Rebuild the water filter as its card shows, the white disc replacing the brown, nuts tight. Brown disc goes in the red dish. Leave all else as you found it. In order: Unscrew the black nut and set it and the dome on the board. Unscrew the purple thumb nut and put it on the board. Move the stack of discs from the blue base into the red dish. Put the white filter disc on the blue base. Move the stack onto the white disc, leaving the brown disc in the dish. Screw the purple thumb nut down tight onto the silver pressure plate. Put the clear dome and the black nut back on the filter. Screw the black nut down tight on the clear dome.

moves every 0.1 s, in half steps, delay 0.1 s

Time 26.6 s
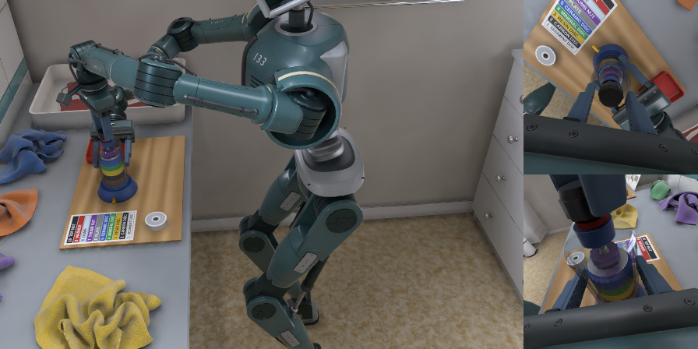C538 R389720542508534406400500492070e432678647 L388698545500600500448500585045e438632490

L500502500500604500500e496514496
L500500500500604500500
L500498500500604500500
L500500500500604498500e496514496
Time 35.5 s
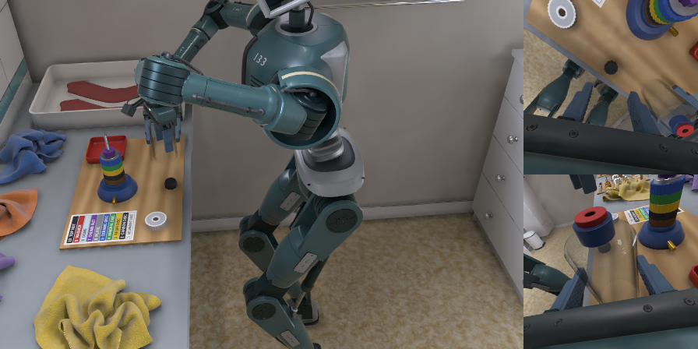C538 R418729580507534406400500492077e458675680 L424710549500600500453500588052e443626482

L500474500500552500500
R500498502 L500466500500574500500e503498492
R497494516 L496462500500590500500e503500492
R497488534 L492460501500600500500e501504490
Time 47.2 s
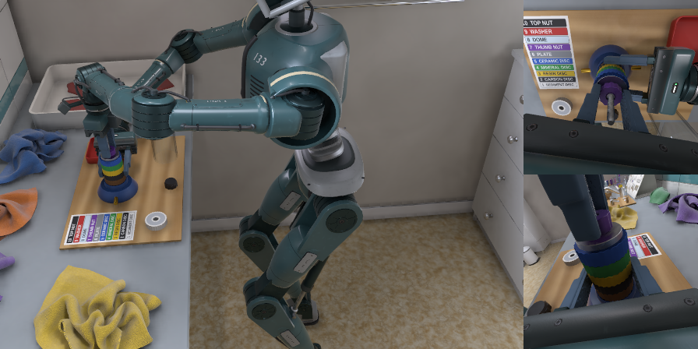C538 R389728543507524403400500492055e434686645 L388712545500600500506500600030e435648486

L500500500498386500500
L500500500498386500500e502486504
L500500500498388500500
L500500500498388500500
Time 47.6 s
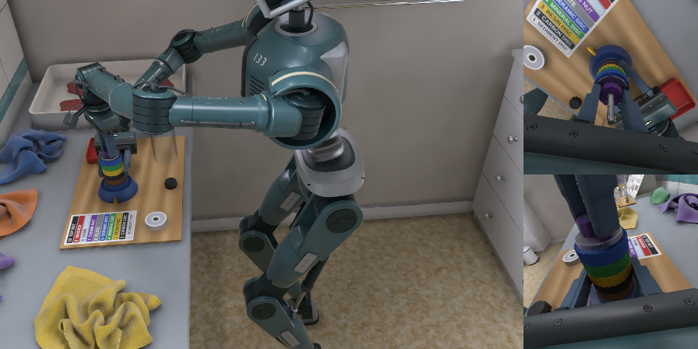C538 R389728543507524403400500492055e434686645 L388712545500600500431500572030e435645487

L500500498498388500500e501486508
L500500498498388500500
L500500498498396500500
L500500498500432500500
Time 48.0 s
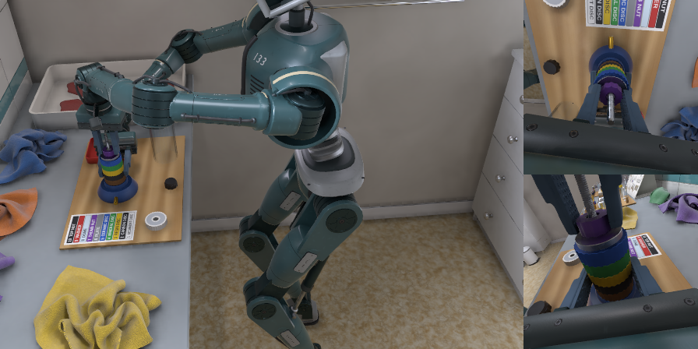C538 R389728543507524403400500492055e434686645 L388712545500600500400500500030e435643488

Le501492506
hold
L500500500500500500500
hold
L500500498500508498511
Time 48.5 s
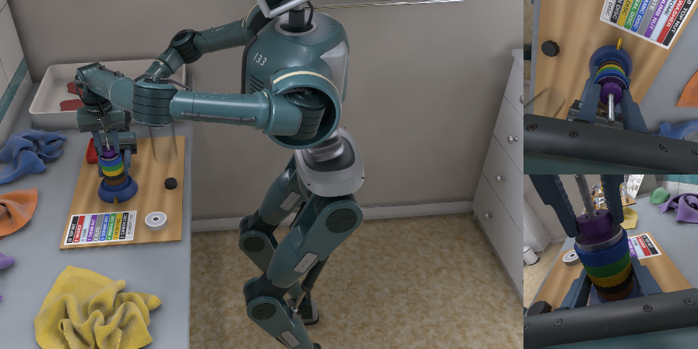C538 R389728543507524403400500492055e434686645 L388712545500600500402500479030e435642488

L500500498500546498500
L500500500500588500500e498506500
L500500502500610502500
L500498502500612500500
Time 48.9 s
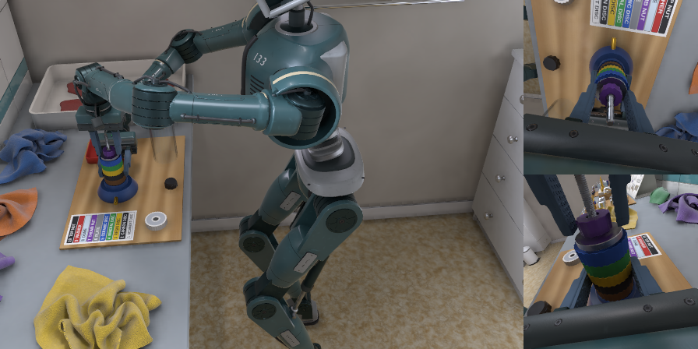C538 R389728543507524403400500492055e434686645 L388712545500600500401500512041e435643488

L500500500500614500500e498512496
L500500500500614500500
L500500500500614500500
L500500500500614498500e500510498
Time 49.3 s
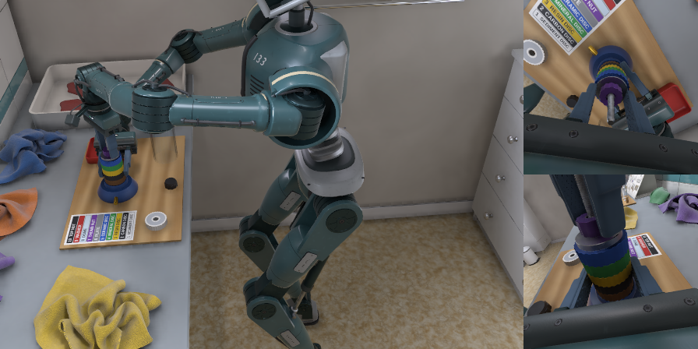C538 R389728543507524403400500492055e434686645 L388712545500600500441500581041e435645487

L500502500500614498500
L500500502500614500500
L500500500502614500500e498508498
L500500500502612500500
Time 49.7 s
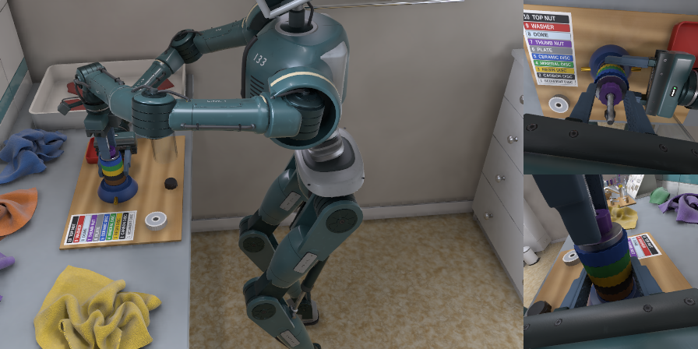C538 R389728543507524403400500492055e434686645 L388712545500600500520500598041e435648487

L498500500500614500500
L500500500500614500500e498504502
L500500500500614500500
L500500500500614500500
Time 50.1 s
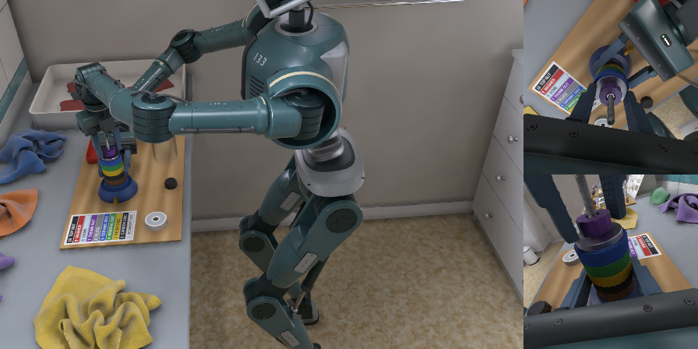C538 R389728543507524403400500492055e434686645 L388712545500600500585500552041e434649486

L500500500500614500500
L500500500500614500500e498504502
L500500500500614500500
L500500502500614500500
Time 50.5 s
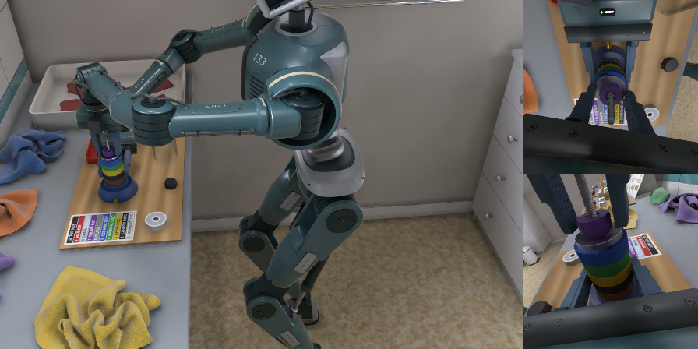C538 R389728543507524403400500492055e434686645 L388712545500600500596500472041e434651486

L500500500500614500500e500506498
L500500500500614500500
L500500500500614500500e500500500
L500502500500614498500
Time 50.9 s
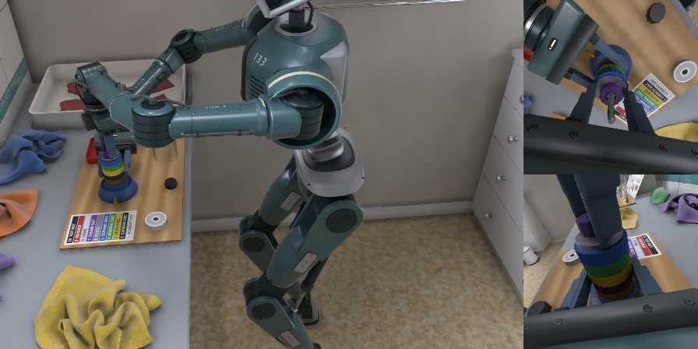C538 R389728543507524403400500492055e434686645 L388711545500600500544500410041e434652486

L500500500502614500500
L500500500502606500460e498504500
L500500500500562500500
L500500502500506500500
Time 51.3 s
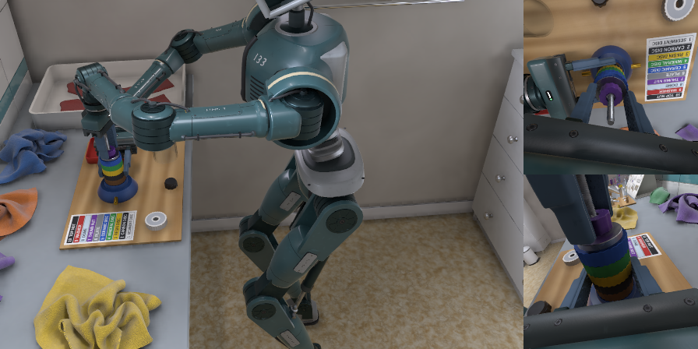C538 R389728543507524403400500492055e434686645 L388712545500600500465500406037e434654485

L500500500500448500500
L500500500500410500500
L500500500500392500500e498492504
L500500500498388500500
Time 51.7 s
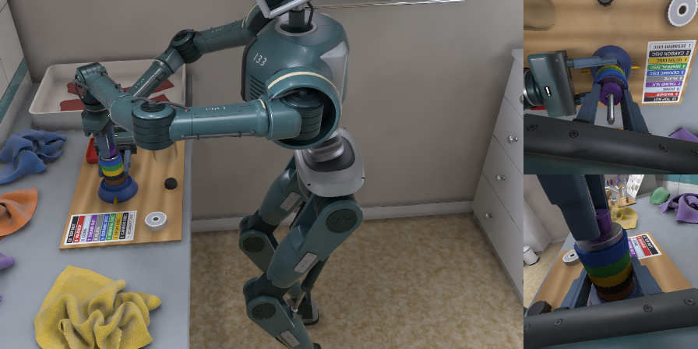C538 R389728543507524403400500492055e434686645 L388712545500600500491500400030e434653485

L500500500498388500500
L500500500498386500500e500494502
L500500500498386500500
L500500500498388500500
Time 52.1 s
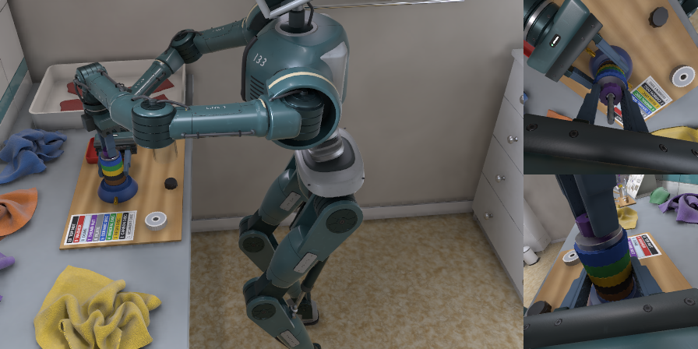C538 R389728543507524403400500492055e434686645 L388712545500600501566500425030e434652486

L500500500498388500500e500490504
L500500500498388500500
L500500500498386500500
L500500500500386500500e500492502
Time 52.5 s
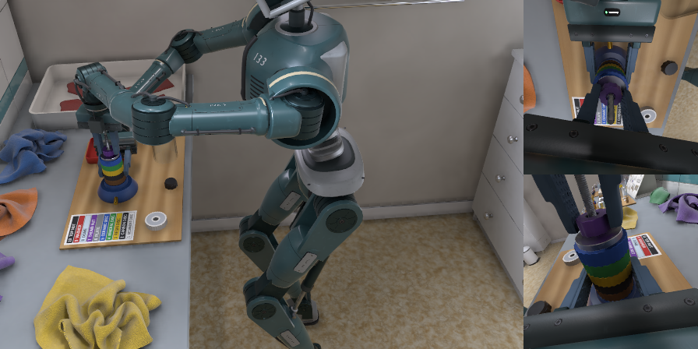C538 R389728543507524403400500492055e434686645 L388712545500600500600500497030e434650486

L500500500500388500500
L500500500500388500500e500488504
L500500500500388500500
L500500500500386500500
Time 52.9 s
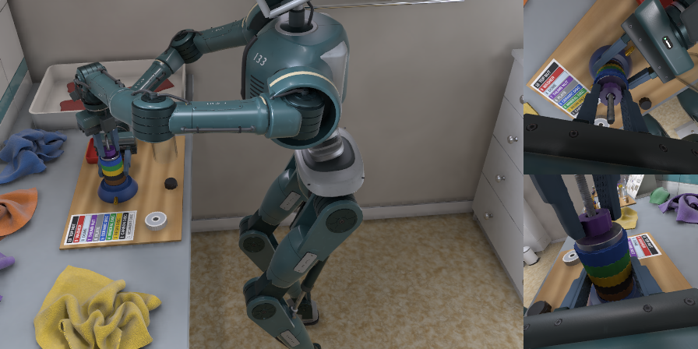C538 R389728543507524403400500492055e434686645 L388712545500600500570500571030e435649486

L500500500500386500500e500488504
L500500500500386500500
L500500500500388500500
L500500500500388500500e500490504
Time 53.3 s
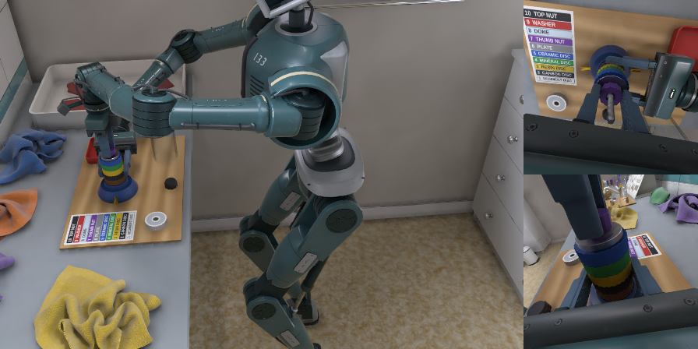C538 R389728543507524403400500492055e434686645 L388711545500600500495500600030e435647487

L500500500500388500500
L500500500500388500500
L500500500500388500500e502486504
L500500500500386500500
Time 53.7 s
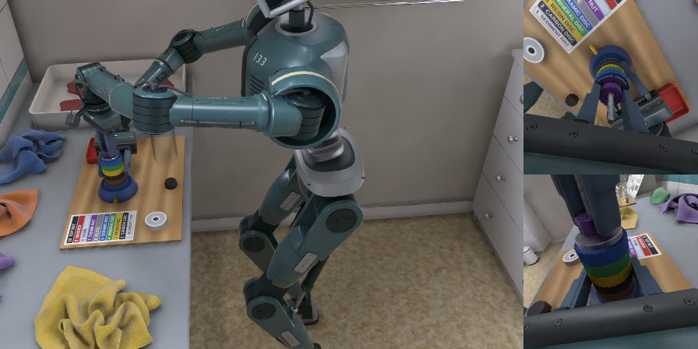C538 R389728543507524403400500492055e434686645 L388711545500600500424500565030e435645487

L500500500500386500500
L500500500500394500500e501486508
L500500500500434500500
L500500500500474500500
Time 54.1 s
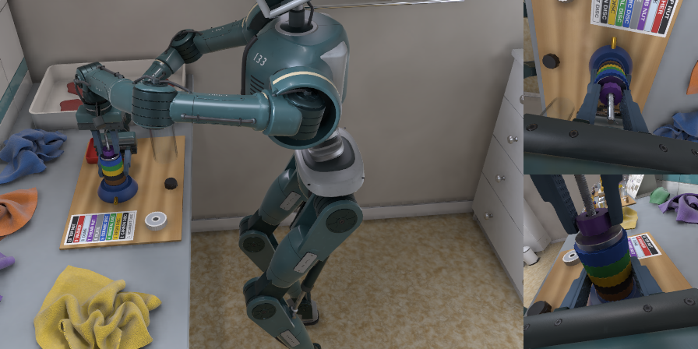C538 R389728543507524403400500492055e434686645 L388711545500600500400500491030e435642488

hold
hold
L500500500500546500510
L500500500500592498500
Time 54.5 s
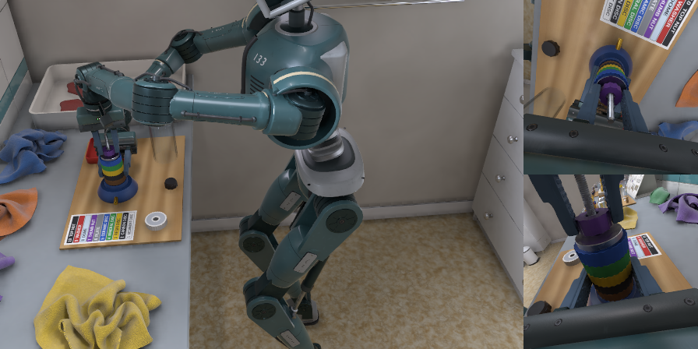C538 R389728543507524403400500492055e434686645 L388711545500600500402500479030e436641488

L500500500500612498500e498512498
L500500500500612500500
L500500500500612500500
L500500500500612498500e498510500
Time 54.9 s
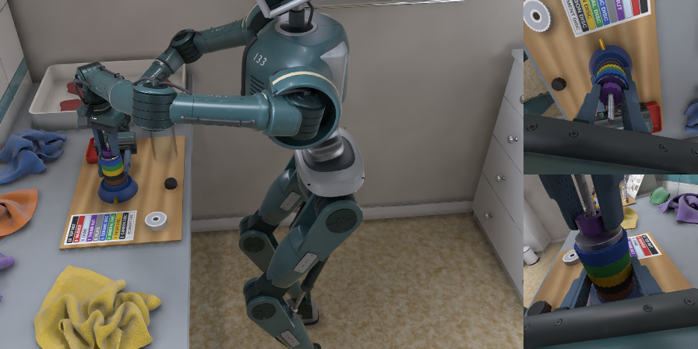C538 R389728543507524403400500492055e434686645 L388711545499600500413499550030e435644487

L500500500500612498500
L500500500500612500500
L500500500500612500500e500510496
L500500500500612500500
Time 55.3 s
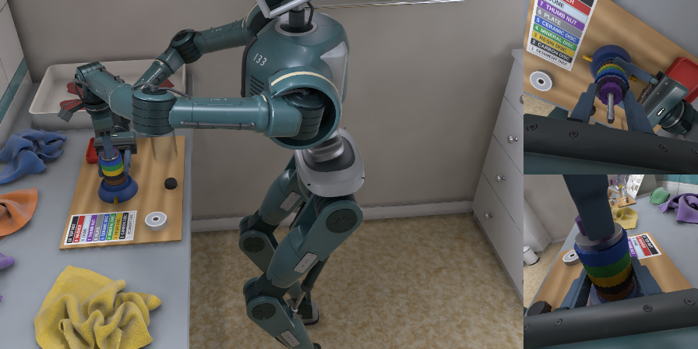C538 R389728543507524403400500492055e434686645 L388711545500600500477500597040e435647487

L500500500500612500500e500506498
L500500500500612500500
L500500500500614500500
L500500500500612498500e498506502
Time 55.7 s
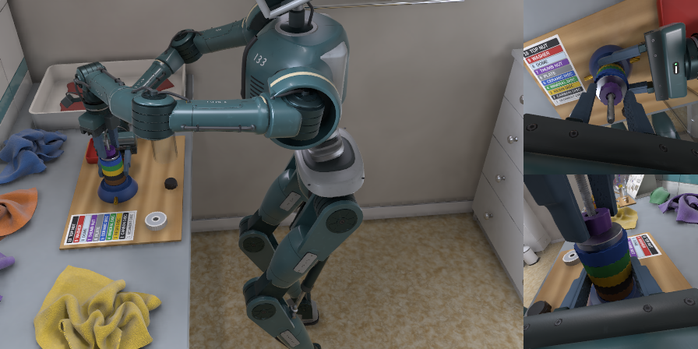C538 R389728543507524403400500492055e434687645 L388711545500600500555500583040e435648486

L500500500500612498500
L500500500500612500500
L500502500502612500500e501506494
L500500500502612500500
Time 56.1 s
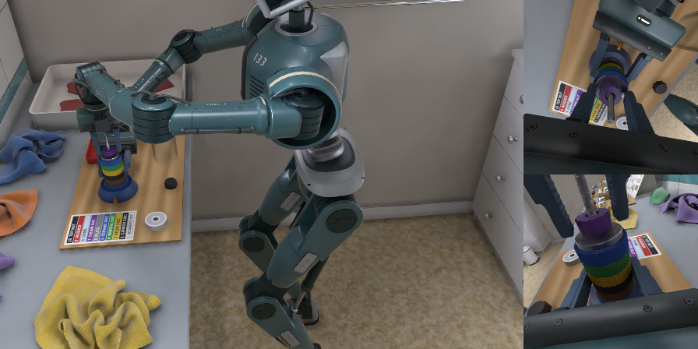C538 R389728543507524403400500492055e434686645 L388711545500600500599500517040e434650486

L500500500500614500500
L500500502500604500460e502504498
L500500502500560500500
L500500500500506500500
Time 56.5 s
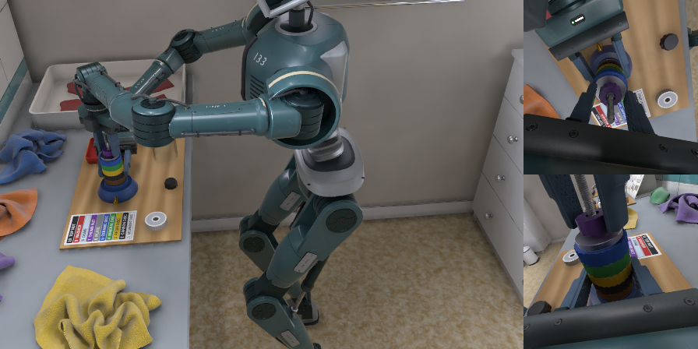C538 R389728543507524403400500492055e434686645 L388711545500600500581500441038e434652486

L500500500500450500500
L500500500500410500500
L500500500498394500500e500490504
L500500500498390500500
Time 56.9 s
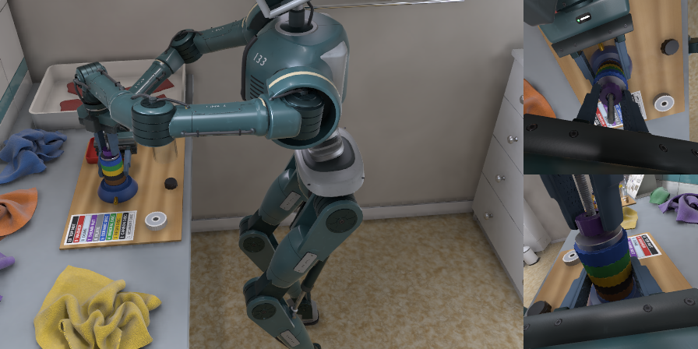C538 R389728543507524403400500492055e434686645 L388711545500600500593500463030e434652486

L500500500498390500500
L500500498500390500500e502492498
L500500500500388500500
L500500500498388500500
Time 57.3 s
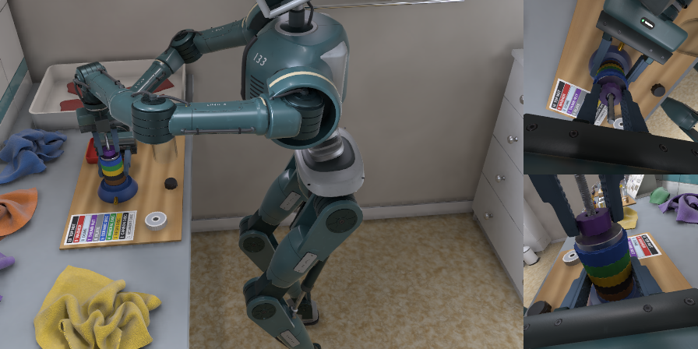C538 R389728543507524403400500492055e434686645 L388711545500600500591500541030e434650486

L500500500498390500500e501488506
L500500500498388500500
L500500500498388500500
L500500500498390500500e500492504
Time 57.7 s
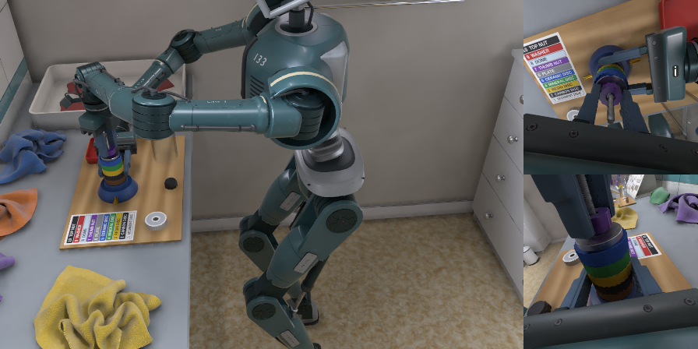C538 R389728543507524403400500492055e434687645 L388711545500600500533500594030e435648486

L502500500498390500500
L502500500498390500500e501486506
L500500500498388498500
L500500500498388498500e501486510
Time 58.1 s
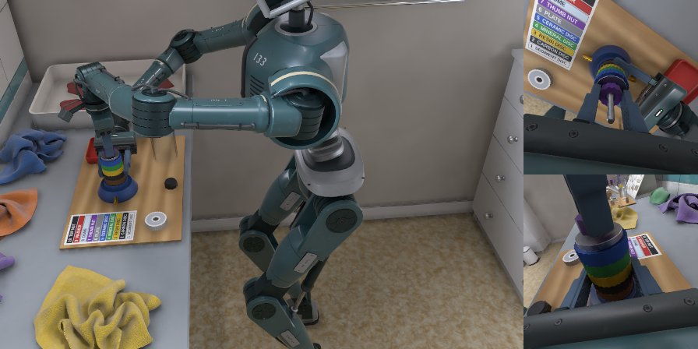C538 R389728543507524403400500492055e434686645 L388711545499600501455499589030e435646487

L500500500498390500500
L500500500498390500500
L500500500500388498500e501486508
L500500500500396500500
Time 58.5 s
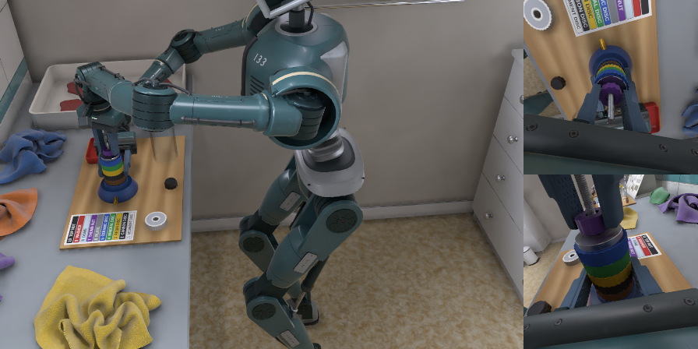C538 R389728543507524403400500492055e434687645 L388711545499600500404499529030e435644488

L500496500500434500500
L500494500500476498500
L500494500
L500498500500500500500
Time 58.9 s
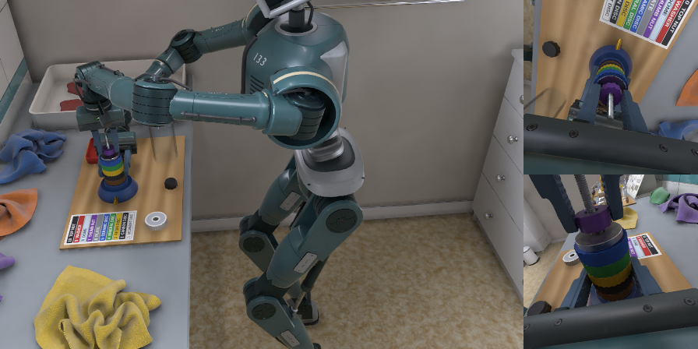C538 R389728543507524403400500492055e434686645 L388711545500600500402500480030e435641488

hold
hold
R500500500500500500515 L500484500
L500466500500502500500
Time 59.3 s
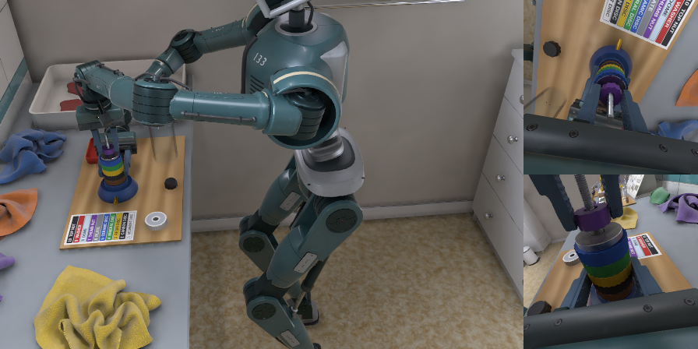C538 R389728543507524403400500492055e434686645 L388710545500600500402500480030e436641488

L500444500500504500500
L500432500500508500500
L506436498500508500500
L516452495500508500500e511470491
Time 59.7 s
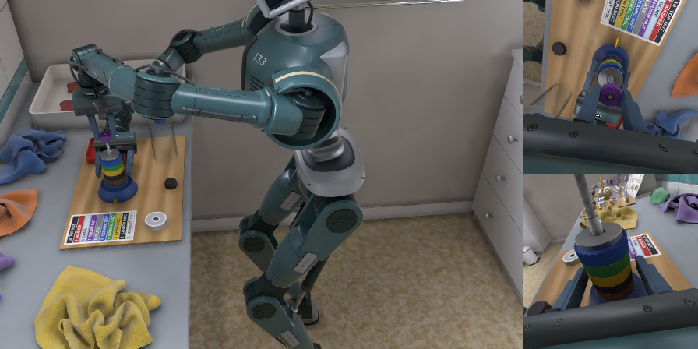C538 R389728543507524403400500492070e434686645 L388698545500600500401500484030e437637488

L537474487500508500500
R500500500502500500500 L556490477500508500500
R500504500512500501500 L578498469500510498500
R500508500524500502500 L591502464500512498500
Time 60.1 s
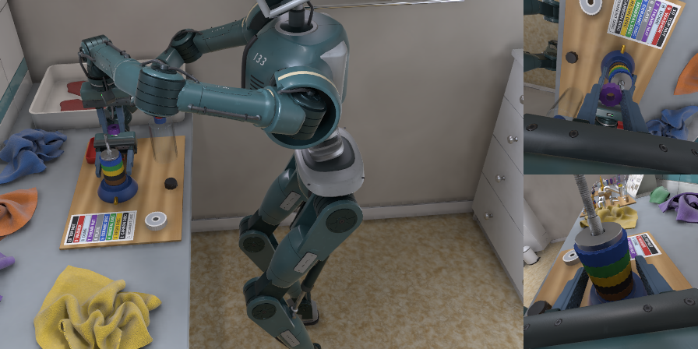C538 R389728543507526404400500492070e433686645 L398693541499600500401499490030e440632482

R500510502532500503500e477434492 L595514462500514498500e536488433
R498510502536500503500 L593530464500516498500
R498508504536500503500 L576554472500516498500
R499508506530500501492 L556576479500516498500
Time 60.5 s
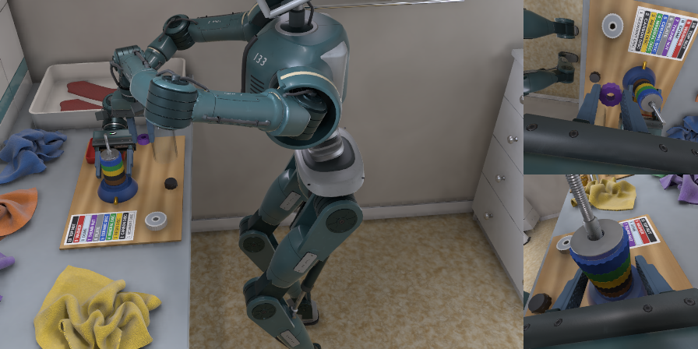C538 R389730543507548412400500492070e429674643 L417697534499600500400499500030e447630468

R498506504518500500500 L535594487500514498500
R500504500 L518602495500514500500e484542499
R500502498502500500492 L508606497500514500500e481544508
L506606499500512500500
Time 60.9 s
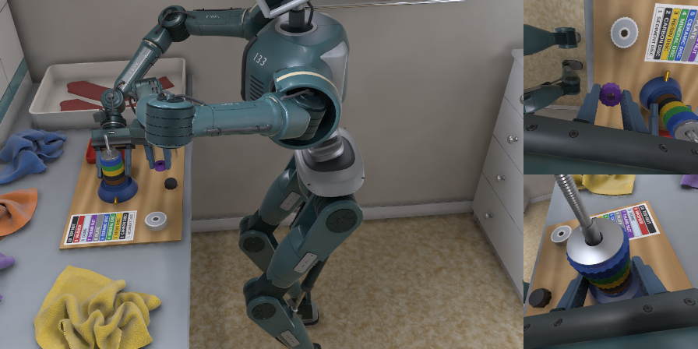C538 R389731543506557418400500492058e427666640 L423718532500600500401500511030e446637464

R498500500500500502491 L504596500500508500500
R498498500 L502584500500506502500
R498490500 L500566500
R498478500 L500552498
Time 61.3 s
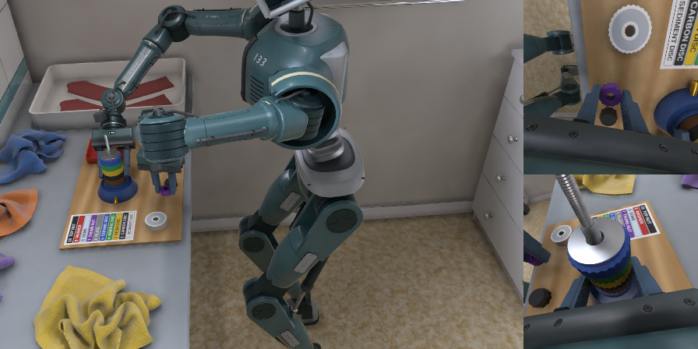C538 R389731543506558418400500492055e427666640 L424737531500600500401500517030e442648466

R498460500 L500534500
R498446500 L500524500e495508508
R498430500 L500512500
R498418500 L500504500500500500517
